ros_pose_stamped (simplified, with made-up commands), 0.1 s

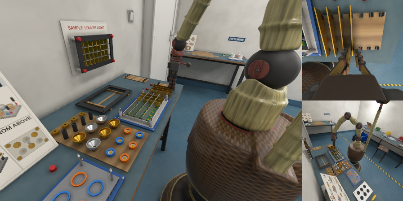R 432 -291 38, 0 1 -100, 23 -97 0, 13. Base. Camera 149 530 412, 41 -76 -50, -86 -50 7
pose: {position: {x: 0.4316, y: -0.2911, z: 0.0375}, orientation: {x: -0.993, y: -0.118, z: -0.003, w: 0.003}}
gripper: {position: 0.0130}
base: {forward: 0.0000, left: 0.0000, turn_left: 0.000}

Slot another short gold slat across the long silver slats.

pose: {position: {x: 0.4317, y: -0.2912, z: 0.0378}, orientation: {x: -0.992, y: -0.122, z: -0.002, w: 0.003}}
gripper: {position: 0.0000}
base: {forward: 0.0002, left: 0.0000, turn_left: 0.000}
